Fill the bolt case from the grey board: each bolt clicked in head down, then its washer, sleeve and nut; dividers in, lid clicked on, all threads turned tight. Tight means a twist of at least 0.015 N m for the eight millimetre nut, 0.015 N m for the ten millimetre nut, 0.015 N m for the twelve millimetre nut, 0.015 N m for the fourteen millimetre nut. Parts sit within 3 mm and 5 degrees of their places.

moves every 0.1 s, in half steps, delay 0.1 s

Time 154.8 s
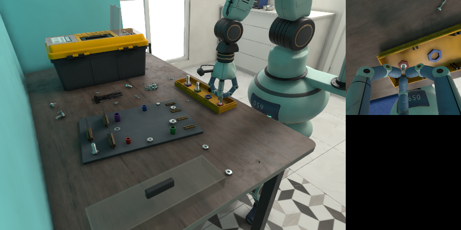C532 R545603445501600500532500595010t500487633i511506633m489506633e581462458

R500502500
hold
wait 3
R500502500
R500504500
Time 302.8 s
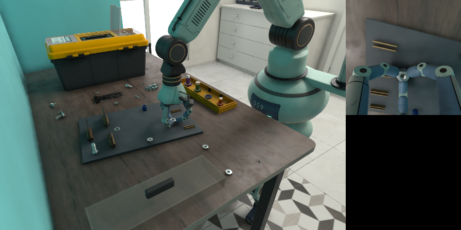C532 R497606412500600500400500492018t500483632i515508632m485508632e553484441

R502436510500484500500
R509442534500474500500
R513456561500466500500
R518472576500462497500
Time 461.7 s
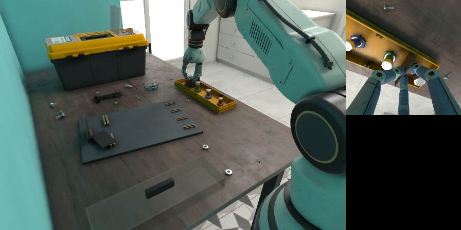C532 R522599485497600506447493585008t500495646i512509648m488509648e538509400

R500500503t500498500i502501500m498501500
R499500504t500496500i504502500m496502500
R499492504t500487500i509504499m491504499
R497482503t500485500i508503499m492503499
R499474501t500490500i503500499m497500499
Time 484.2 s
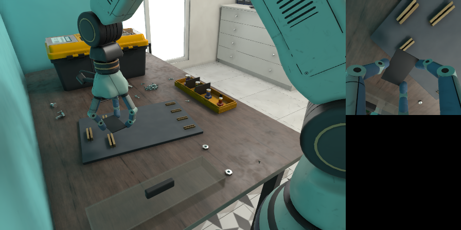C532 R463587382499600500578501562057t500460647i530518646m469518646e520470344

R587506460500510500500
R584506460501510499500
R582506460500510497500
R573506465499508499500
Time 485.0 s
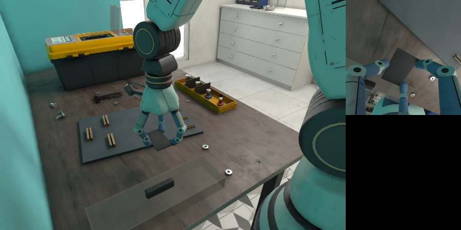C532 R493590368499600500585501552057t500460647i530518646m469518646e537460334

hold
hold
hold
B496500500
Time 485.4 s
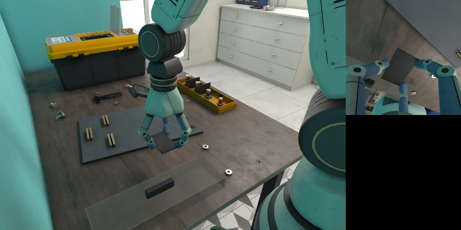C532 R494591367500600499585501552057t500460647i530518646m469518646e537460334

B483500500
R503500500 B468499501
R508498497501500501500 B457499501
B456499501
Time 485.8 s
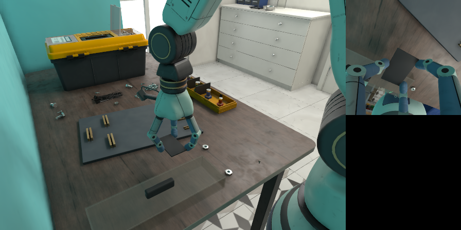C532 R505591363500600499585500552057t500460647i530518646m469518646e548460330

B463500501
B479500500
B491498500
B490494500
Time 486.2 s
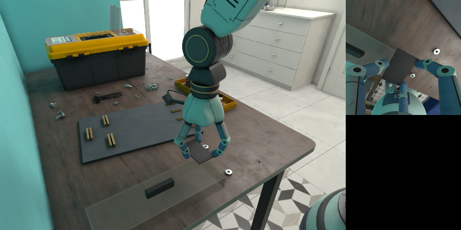C532 R515591358500600500585500552057t500460647i530518646m469518646e558460325

B482490501
B480489501
hold
hold
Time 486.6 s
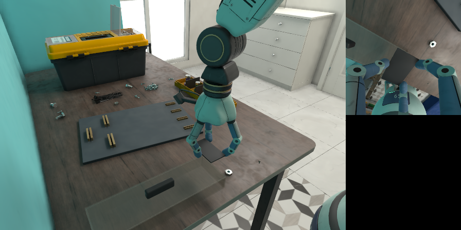C532 R523590359499600500585501552057t500460647i530518646m469518646e565460326

hold
hold
hold
hold
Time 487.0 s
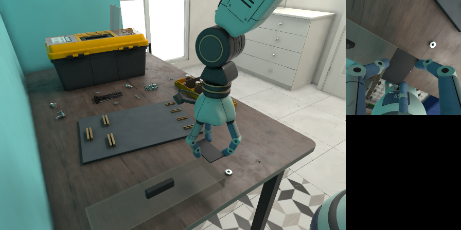C532 R522591359500600500585500552057t500460647i530518646m469518646e565460326

hold
hold
hold
R501510501497500503500
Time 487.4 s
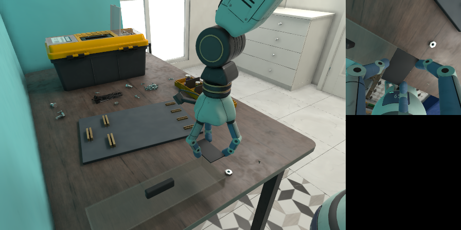C532 R522591359500600500585500552057t500460647i530518646m469518646e565460326

R501520504494500509500
R503524506494502511500
R503522506496502510500
R504524504496500507500
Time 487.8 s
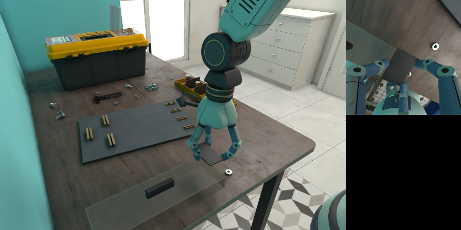C532 R522595360494600496585507552057t500460647i530518646m469518646e564461328

R501524504496500507500
R501520501
R500514500
R500508500
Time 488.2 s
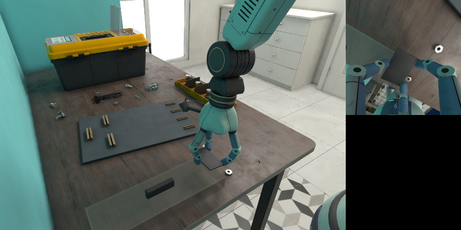C532 R522600360490599494585512551057t500460647i530518646m469518646e560463332

hold
hold
R500502500
hold
R499502499i494496498m506497498
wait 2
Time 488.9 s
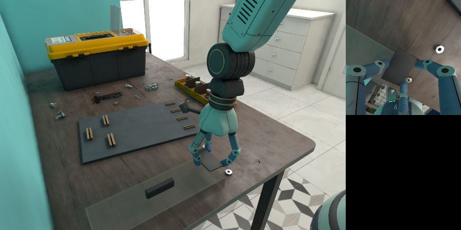C532 R522600360490599494585512551056t500461646i529519646m470519646e560463332

Ri496494499m504495499
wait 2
Rt500504499i498497499m501497499
Rt500501500i500500499m500500499
Rt500498500i502501500m498501500
R500502500t500496500i503502500m496502500
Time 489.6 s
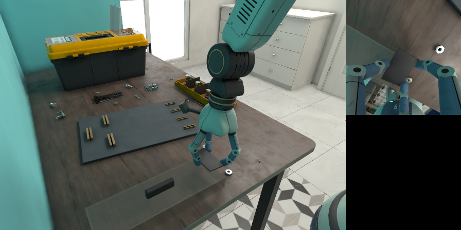C532 R522600360490599494585512551057t500461646i529520646m470520645e560463332

Rt500492500i508504500m492503500
Rt500492501i510503501m491503501
Rt500493501i507502501m494502501
Rt500495501
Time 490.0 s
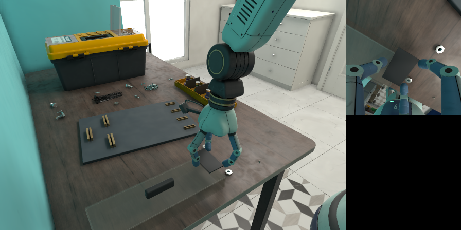C532 R522600360490599494585512551073t500454647i537523646m463523646e560463332

Rt500496500i501500500m499500500
Ri501499500
R500498500t500500499
R500496500t500503500
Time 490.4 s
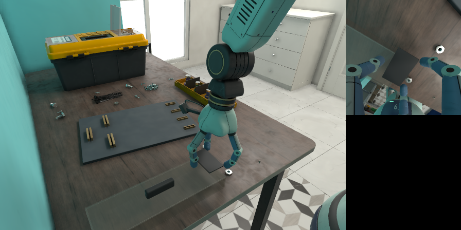C532 R522600360490599494585512551078t500450647i539523647m461523646e560463332

R500494500t500505500
R500490500
R500484500
R500478500
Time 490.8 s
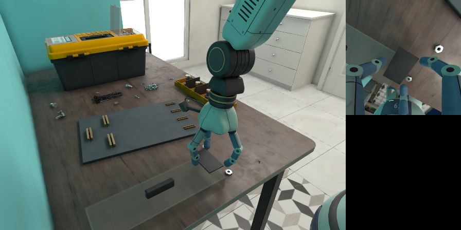C532 R522599360490599494585512551075t500454647i539522647m461523646e561463332

R500474500
R500470500
R500476500
hold
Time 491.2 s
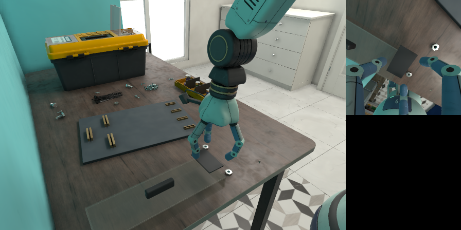C532 R522592360490599494585512551075t500454647i539522647m461523646e566460328

R499498501
hold
R500500500
R504500501496500507500t500512500i489494500m510494500
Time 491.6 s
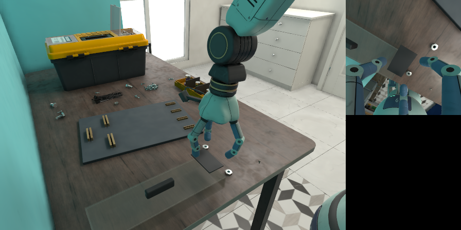C532 R522592360490599494585512551075t500454647i539522647m461523646e566460327

R511498506487500518500
R517496508482500527500t500512500i489494500m510494500
R517494508480500531500t500513500i489494500m510494500
R514494508480500531500t500513500i489494500m510494500
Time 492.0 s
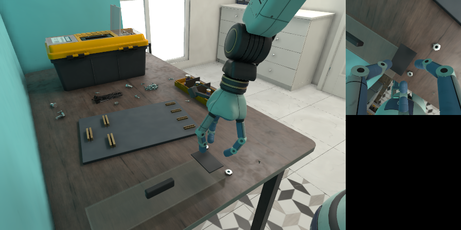C532 R525591361472594483581533549047t500469647i527516647m472517647e568460330

R514496508480500531500t500506500i495497500m510494500
R514498511480500531500t500505500i495497500m504497500
R514498511479500533500t500502499i498499499
R514498508479500533500t500506498i494496497m503498498
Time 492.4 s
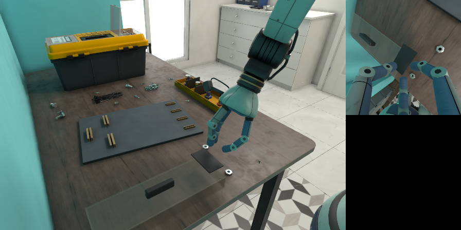C532 R527590363450581470570558542030t500478647i520512647m480512647e567463340

R514500508480500531500t500501500i499499500m501500500
R516504510482500533500t500503499i496498498m504498498
R514506511480500531500t500505498i493496497m507496497
R511510508480500531500t500499501i501501501m500500501
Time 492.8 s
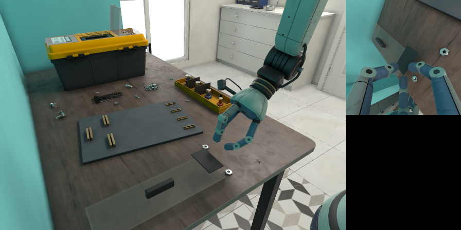C532 R530590365433562459553578532021t500482645i515509645m484510645e568471357

R511514506480500531500m498501502
R511516506480500531500
R507518504480500531500t500498500i502501501
R504522504482500527500
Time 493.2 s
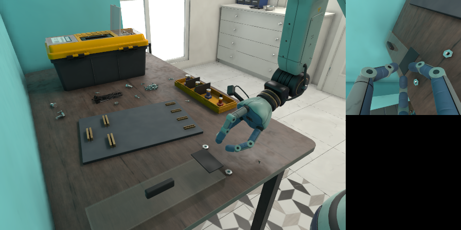C532 R532592366422541453535591522025t500479647i518510647m482510647e570481372

R506528503486500520500
R504530501492500514500
R503528500
R503520500
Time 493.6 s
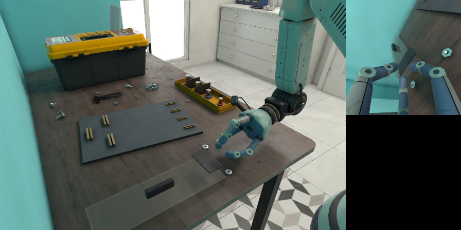C532 R533598367417525450522597513026t500479646i518510647m482511647e572497387

R500510500
hold
hold
hold
R493504496
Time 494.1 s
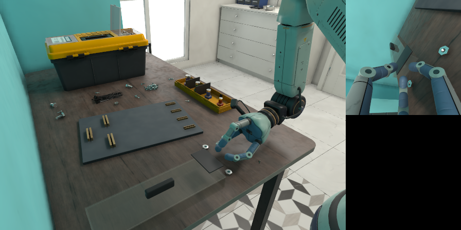C532 R533599367417526450522597513026t500479646i518510647m482511647e572498387

R486508492
R482510490
R482510490
R480508489
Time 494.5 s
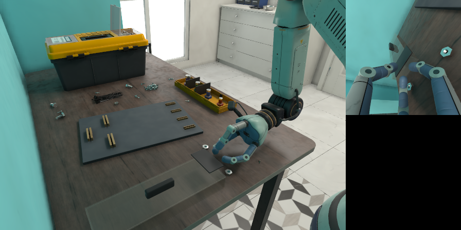C532 R530601366417526450522597513026t500479646i518510647m482511647e570499387

R482506487
R483504489
R486502492
hold
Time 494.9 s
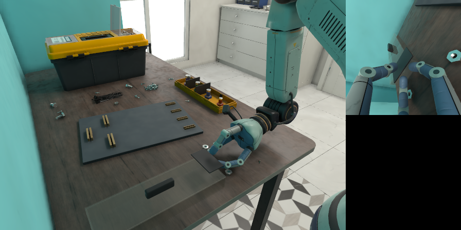C532 R526602363417526450522597513026t500479646i518510647m482511647e566500387

R497500497
hold
R500500500
Rt500502501i498499501m502499501
Rt500503500i498499500m502499500
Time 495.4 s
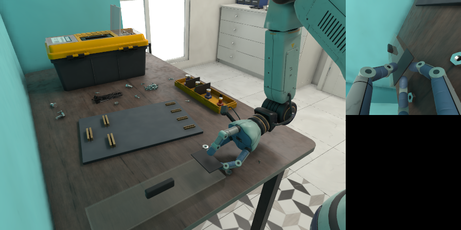C532 R525602362417526450522597513026t500479646i518510647m482511647e565500386

Rt500503500i498499500m502499500
Rt500503500i498499500m502499500
Rt500503500i498499500m502499500
Rt500503500m502499500
Rt500503500i498499500m502498500
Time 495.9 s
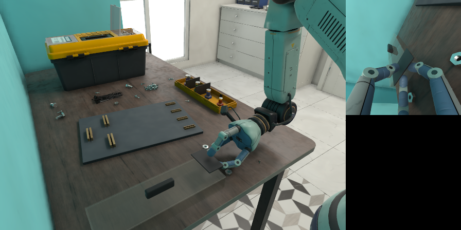C532 R525602362417526450522597513019t500483647i516509647m485509647e565500387

Rt500503500i498499500m502498500
Rt500504500i497499500m503498500
Rt500504499i497498499
Rt500505499
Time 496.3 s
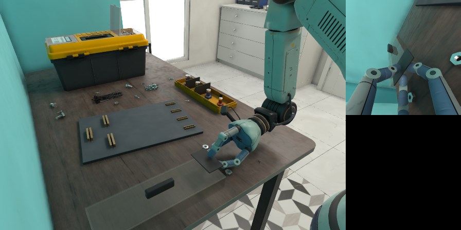C532 R525602362417526450522597513012t500487647i513508647m487507647e565500387

Rt500505498
Rt500505498m501500499
Rt500505498
R500496500i499499500m500499499
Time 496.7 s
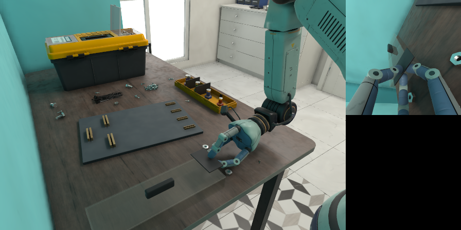C532 R525602362417526450522597513009t500490646i512507647m488507647e565500387

R500492500i499498500m500498499
R500490500i499497500m500497499
R500488500i499496500m500496499
R500488500i499496499m501496499
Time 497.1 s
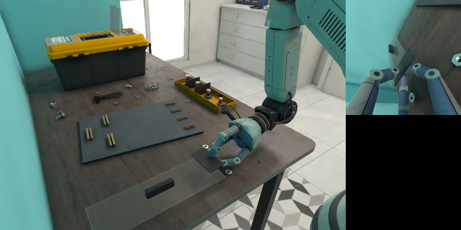C532 R525601362417526450522597513009t500491646i512508647m488508646e565499386

R500490500
R500494500
hold
hold
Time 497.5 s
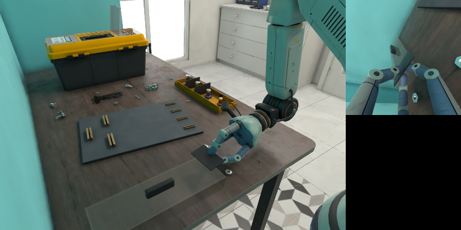C532 R525599362417526450522597513008t500491646i512507647m488507646e565497384

R501484501i500500499m500500501
R501470501501498496500
R501470501510498484500i501501499m501500501
R500478500517500474500i501500499m501499500
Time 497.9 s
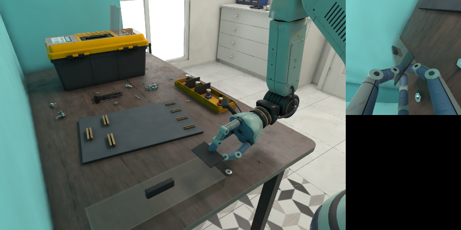C532 R525595363419529450525596515009t500491646i512508647m488508647e566489379

R501482499520500469500i501498500m502498499
R503484500521500467500i500496500m501497498
R501484501521500467500
R501482501521500467500
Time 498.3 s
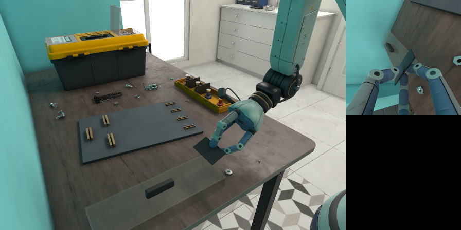C532 R526592363428554456546584528008t500492646i512507647m489508647e566474361

R500482500521500467500
R500484500519498466500
R501484501519498466500
R500484503521500467500
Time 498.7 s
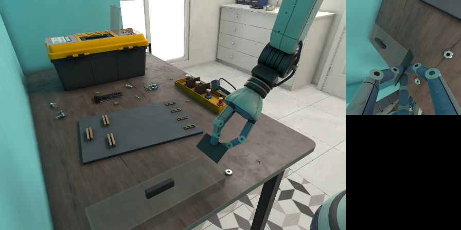C532 R527588363445576465565565540008t500492646i512507647m489508646e567464341

R501484501520500469500
R501484501521500467500
R501484501521500467500
R500484500521500467500
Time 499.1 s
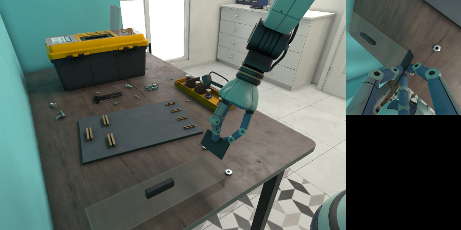C532 R527585364466591479578541548008t500492646i512507647m489508646e571459327

R499486501520500469500
R499486501520500469500
R500486500520500469500
R500486500518500470500
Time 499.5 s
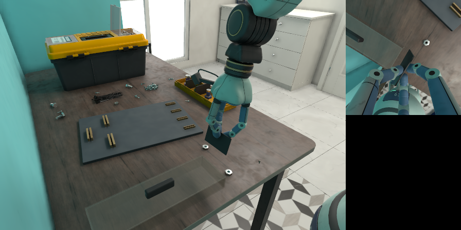C532 R528582364488599493584514552008t500492646i512507647m489508646e573457322

R501492501511500480500
hold
R501500501501500499500
hold
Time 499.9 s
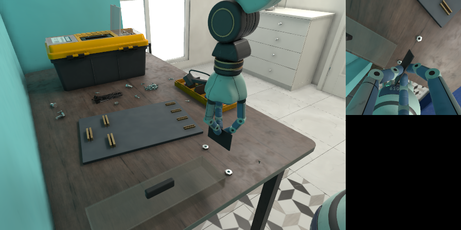C532 R528581364500600500585500552008t500492646i512507647m489508646e573458322

hold
R503502511
R504502527
R506500545500494500500
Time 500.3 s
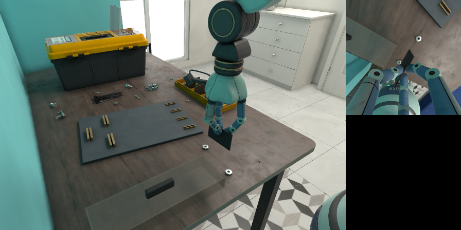C532 R529581365500600500585500552008t500492646i512507647m489508646e573458322

R506500559500486500500
R508500566503476500500
R508500566503468500500
R509500565503462500500
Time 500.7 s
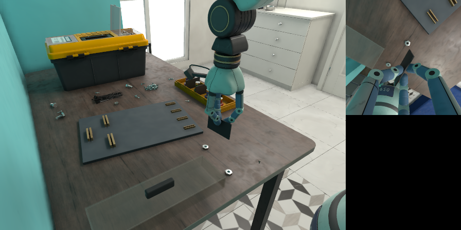C532 R530581377500600500579500561008t500492646i512507647m489508646e569459327

R510500566503462500500
R509500568503462500500
R508502566503462500500
R508502564503464500500
